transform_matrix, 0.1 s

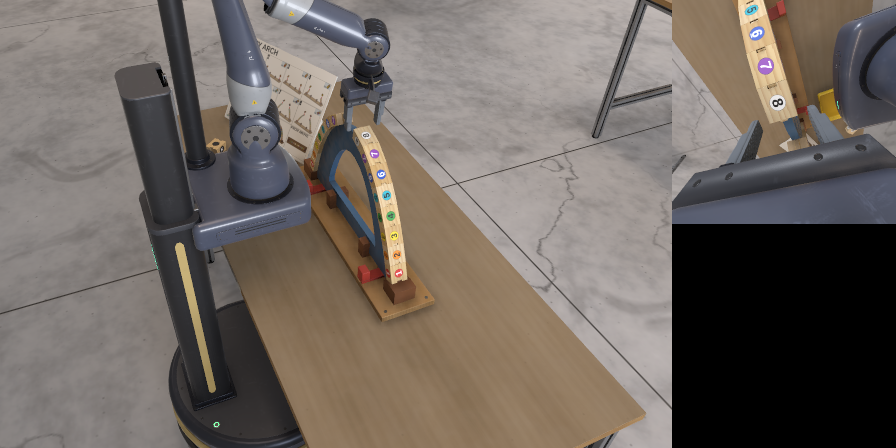R 315 -35 390, 0 14 -99, -100 1 0, 66. Base. Camera -226 -1152 1170, 29 69 -67, 92 -39 1
matrix: -0.011 -1.000 0.003 0.315 -0.990 0.011 0.142 -0.035 -0.142 -0.002 -0.990 0.390; gripper: 0.066
base: 0.000 0.000 0.000

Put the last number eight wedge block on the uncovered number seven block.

matrix: -0.090 -0.996 -0.019 0.303 -0.989 0.087 0.123 0.013 -0.121 0.030 -0.992 0.410
